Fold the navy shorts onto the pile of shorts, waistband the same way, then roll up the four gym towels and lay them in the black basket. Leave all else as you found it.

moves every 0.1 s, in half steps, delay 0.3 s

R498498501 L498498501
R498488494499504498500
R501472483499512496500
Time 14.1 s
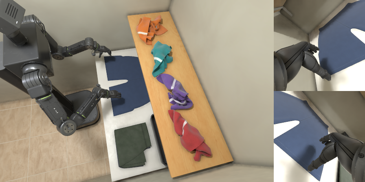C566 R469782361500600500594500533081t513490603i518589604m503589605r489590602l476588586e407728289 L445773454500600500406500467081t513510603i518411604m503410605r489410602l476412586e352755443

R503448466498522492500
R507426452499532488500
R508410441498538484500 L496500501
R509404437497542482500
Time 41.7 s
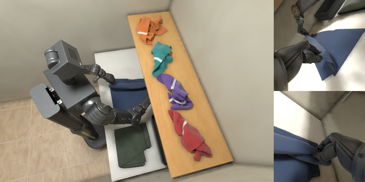C566 R558790398504599515525485596000t515524604i518538604m503536604r490538602l476540592e507752311 L461779388500600504401500512000t513455603i516441605m503445606r490450603l476448592e371762409

R500502494514496498500 L504502463516532498500e543486550
R500502494512496499500 L506502463516532498500e548484551
R500502494512496499500 L504504463516530498500e554482551
R500502494512496497500 L504504463516530499500e560478551
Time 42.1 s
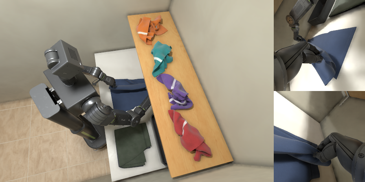C566 R558790397505598522522478595000t515525604i518538604m503536604r490538602l476540592e506753308 L462779383502599513404498528000t513455603i516441605m503445605r490450603l476448592e376760416

R500504492513496496500 L504504463516530499500e564476550
R500504492513494496500 L504504463516532499500e571472551
R500504492513494496500 L505506465516532498500e571470546
R500502494513496496500 L503506466515532496500e559478531
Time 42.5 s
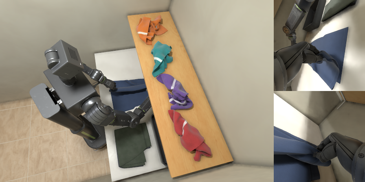C566 R559791397505596528519471594000t515525604i518538604m503536604r490538602l476540592e505754307 L463780378506597522410496544000t514455603i516441605m503446605r490450603l476448592e384758423

R500502494512496497500 L503506466515530494500e542488515
R500504494512496499500 L501506466512530492500
R500504494514496498500 L503508466512532490500
R500504494514496498500 L501510466512532490500
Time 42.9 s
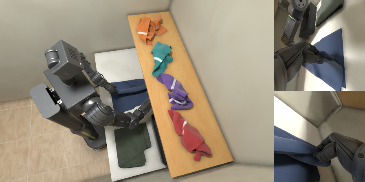C566 R559792396506593535516464592000t515525604i518538604m503536604r490538602l476540592e504755305 L464781372513595530419492558000t514455603i516441605m503446605r490450603l476448592e395754430

R500504494514498498500 L503510468514532490500
R500504494514498498500 L501512468514532490500
R500504494514498498500 L503514468511532488500
R500506494512496499500 L501516468511532488500
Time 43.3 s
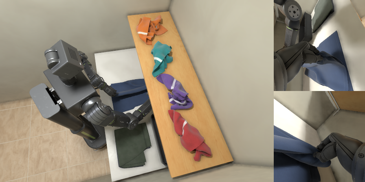C566 R559793395506590542514457589000t515525604i518538604m503536604r490538602l476540592e503756304 L465782367523591534430492571000t514455603i516441605m503446605r490450603l476448592e399753430

R500504494512496499500 L501514466511532488500
R500506494514498498500i496478486 L501516468513530488500
R500506494514498498500 L501516468514530490500
R500506494514498498500 L501518468512532490500
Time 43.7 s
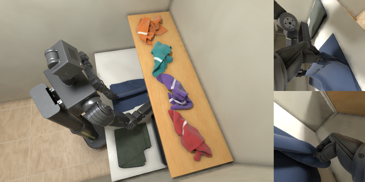C566 R560793395506587549512451586000t515525604i518538604m503536604r490538602l476540592e502757304 L466784362534587535443490581000t515454603i516441605m503446605r490450603l476448592e401754429

R498506494514496498500 L502518470512532490500
R500506494514496498500 L502520470511532488500
R500506494513498496500 L502520470511530488500
R500506494512498497500 L501520473512528490500
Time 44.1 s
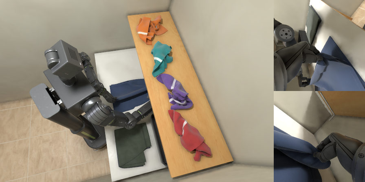C566 R560795394506583555510444582000t515525604i518538604m503536604r490538602l476540592e500758305 L467787357545582534457487589000t515454603i516441605m503446605r490450603l476448592e404754428

R499504496510498497500 L501518475510526491500
R499504496508498500500 L500514479509522493500
R499502498506498500500 L500510485507516494500
L497506490503510497500
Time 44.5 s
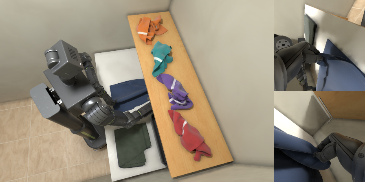C566 R560796393507579561508438578000t515525604i518539604m503536604r490538602l476540592e499758307 L469790353556577532471483594000t515454603i516441605m503446605r490450603l476448592e407754428

L496502495
hold
hold
R501502498496500499500 L497506497499500504500
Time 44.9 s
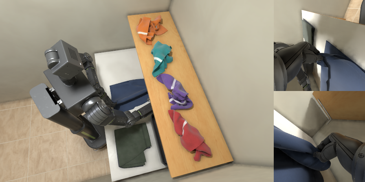C566 R560796393506577564507436576000t515525604i518539604m503536604r490538602l476540592e499758308 L469792350561574529478480596000t515454603i516441605m503446605r490450603l476448592e409754427

R503508497494500500500 L498516494499500511500
R505516495487500499500 L502528491499500517500
R506522492484500501500 L503538489498500521500
R507526490480500502500 L502542487498500523500
R507526490480500502500 L502544485499500525500
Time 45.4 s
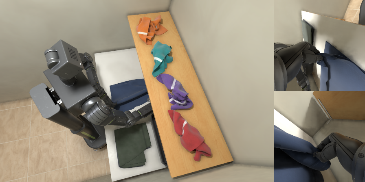C566 R560797393506578563507437577000t515525604i518539604m503536604r490538602l476540592e499758308 L469793350560575529479480596000t515454603i516441605m503446605r490450603l476448592e409754427

R507524490480500502500 L502542487498500523500e535498486
R506520492482500501500 L501538487498500521500
R506516492485502500500 L499532490499500517500
R505512495489502499500 L500524492498500515500
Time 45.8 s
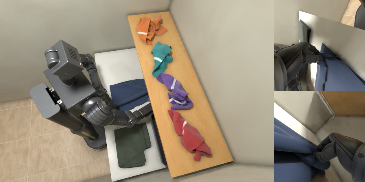C566 R561801391505583555508444583000t515525604i518539604m503536604r490538602l476540592e501757308 L470800348550582528482478596000t515454603i515441605m503446605r490450603l476448592e413754425

hold
R499502498496500499500
hold
R500498500 L496500499
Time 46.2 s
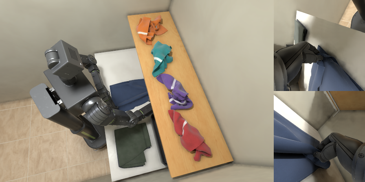C566 R562805390504588548508452587000t515525604i518539604m503536604r490538602l476540592e503756308 L470806347542586528484476596000t515454603i515441605m503447605r490450603l476448592e418754423

hold
hold
Rt503535482i497482489m501494495r499502500l500502500 Lt503471479i502522492m500510495r500499500l500499500
Rt500519493i499498498m500507500r499507500l498509501 Lt500492494i502511497m500501498r500493500l500493500
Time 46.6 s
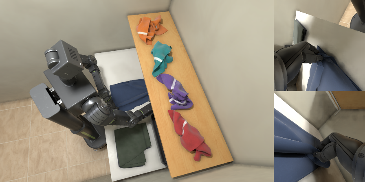C566 R562805389504588547508453588000t515525604i518539604m503536604r490538602l476540592e503756308 L470807346540587528484477596000t515454603i515441605m503447605r490450603l476448592e418754422

Rt498498500i500518502m500519502r498521501l499521501 Lt497519502i502499500m500492500r500491500l499487500
Rt497489501i500522501m500524501r500520501l500522500 Lt497530502i501494500m500489501r500488500l500487500
Rt497484502i500522500m500520500r501513500l502515499 Lt497534501i501491501m500488501r500490500l501491500
Rt497485501i500512499r502509499 Lt499521500i500494500m500494500
Rt498492500i500504500m500504500r501505499l501503499 Lt500508500
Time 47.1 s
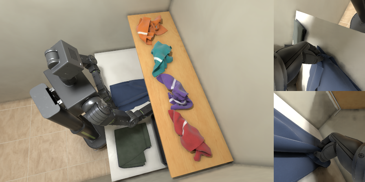C566 R563805389504588547508453588003t515529603i518544605m503544605r488546602l475549593e503756308 L470807346540588528485477596002t515458603i517442605m503445604r490444603l476442592e418754422

Rt499499500
Ri500499500 Lt500499500
Rt500503500
hold
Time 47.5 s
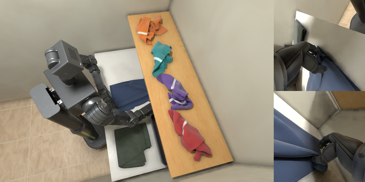C566 R563805389505588547508453588039t512512604i518564605m503564605r490563602l477564592e503756308 L470807346539588528485477596041t512488604i518434605m503434605r489434603l477433592e418754422

Rt500502500
R499498496 L501500496
R500498492498504501500t500501500 L502500487499500502500
R503496480494508502500 L507500473497498505500
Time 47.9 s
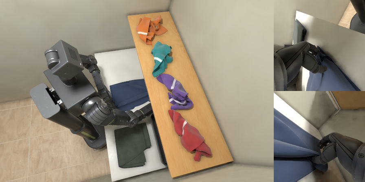C566 R563805389505588547508453588036t512514604i518563605m503564606r490564602l477565592e503756308 L470807346539588528485477596040t513487604i518434605m503434605r489434603l477433592e418754422

R504496472490512501500 L512500461495498505500
R507496465486514502500 L516500454494496508500
R506494461484514502500 L517500449492496509500
R505492459482518503500 L516500448491494511500
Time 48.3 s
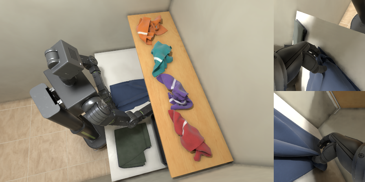C566 R563805388505589545511455589035t513515605i518563605m503564606r490564602l477565592e503756307 L471807344538589527484477596040t513487604i518434605m503434605r489434603l477433592e419755421

R503488460480520504500 L517498449489494512500
R497482461478524504500 L517494456487492514500
R493472467479526506500 L516488462485492515500
R487464470481526505500e498496455 L512480470485492515500
